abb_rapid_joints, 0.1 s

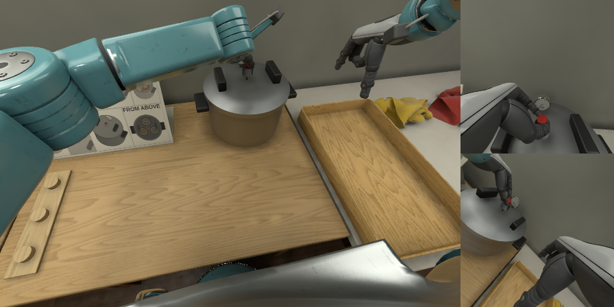R joints 55 66 -18 123 63 -99 36, 469 -366 1069, -1 -7 -100, 100 -3 -1, 66, tips 15 -8 124, 15 102 125, 6 44 75. L joints 98 -8 -90 64 41 -64 120, 636 -167 1037, 28 -56 -78, -92 -39 -6, 8, tips 15 -29 124, 16 -59 125, 6 -45 63. Torso joints 279. Base. Camera 150 -15 1322, 55 -12 -82, -21 -98 0
T_ROB_R: MoveAbsJ [55.4,65.8,-18.5,122.6,62.7,-99.4,35.5], vmax, fine, tool0;
T_ROB_R: g_MoveTo 65.8;
T_ROB_R: Set_thumb [15.1,-8.1,124.3];
T_ROB_R: Set_index [15.4,101.5,125.1];
T_ROB_R: Set_middle [6.5,43.9,74.5];
T_ROB_L: MoveAbsJ [98.4,-8.3,-90.4,63.8,40.8,-63.6,119.7], vmax, fine, tool0;
T_ROB_L: g_MoveTo 7.8;
T_ROB_L: Set_thumb [15.3,-29.3,123.9];
T_ROB_L: Set_index [15.6,-59.2,125.5];
T_ROB_L: Set_middle [6.4,-44.9,62.6];
Set_torso [278.7];
Set_base [0.0,0.0,0.0];

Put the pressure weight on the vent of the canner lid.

T_ROB_R: Set_thumb [15.5,-7.9,124.3];
T_ROB_R: Set_index [15.5,100.8,125.2];
T_ROB_R: Set_middle [5.7,43.9,74.4];
T_ROB_L: MoveAbsJ [97.5,-8.2,-90.8,63.8,39.8,-63.1,120.2], vmax, fine, tool0;
T_ROB_L: g_MoveTo 0.0;
T_ROB_L: Set_thumb [16.0,-42.6,120.3];
T_ROB_L: Set_index [17.5,-46.1,120.5];
T_ROB_L: Set_middle [6.4,-44.9,62.5];
